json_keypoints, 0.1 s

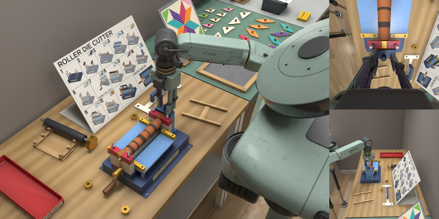R 591 -151 176, 0 0 -100, 100 0 0, 32. Base. Camera 59 607 1022, 42 -60 -68, -81 -58 1
{"arm": {"points": [591.1, -151.0, 295.8, 565.1, -151.1, 175.8, 617.1, -151.2, 175.8]}, "base": [0.0, 0.0, 0.000]}

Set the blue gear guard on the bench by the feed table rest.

{"arm": {"points": [591.1, -151.1, 295.9, 581.1, -151.2, 175.9, 601.1, -151.2, 175.9]}, "base": [-0.1, -0.1, 0.000]}
